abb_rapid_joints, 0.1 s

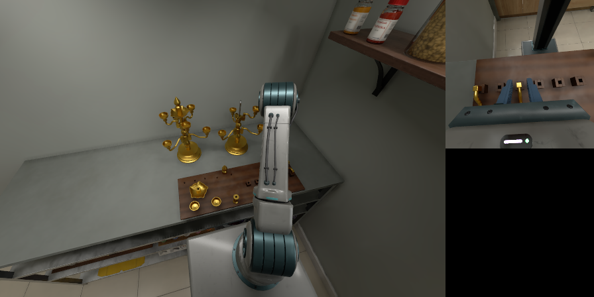R joints 20 53 -12 98 -9 63 -23, 390 -251 64, -60 1 -80, 1 100 0, 30. Torso joints 603. Base. Camera -1 132 783, 65 -16 -75, -24 -97 0
MoveAbsJ [20.1,52.6,-11.5,98.4,-8.8,62.7,-23.2], vmax, fine, tool0;
g_MoveTo 29.8;
Set_torso [603.5];
Set_base [0.0,0.0,0.0];

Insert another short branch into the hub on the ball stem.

MoveAbsJ [20.4,54.3,-11.4,97.8,-8.8,61.6,-23.1], vmax, fine, tool0;
